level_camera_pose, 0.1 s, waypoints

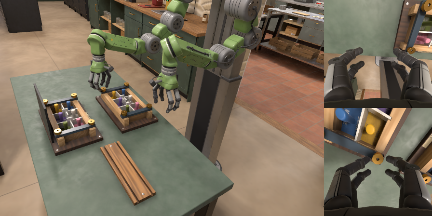R -276 605 1083, 0 100 0, -49 0 -87, 36, tips 18 -26 146, 18 26 147, -18 26 147, -18 -26 146. L 60 530 834, 0 100 0, -60 0 80, 69, tips 18 43 147, 18 -43 146, -18 -42 146, -18 42 147. Base. Camera 697, 5 55 83, 100 -9 0
R431651521500600500451500413036t500500500i500500500m500500500r500500500 L515633459500600500440500580069t500500500i500500500m500500500r500500500 B500500500

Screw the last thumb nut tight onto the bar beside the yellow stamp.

R430652519500600500495500400036m500499500 L515633459500600500440500580070 B499500500
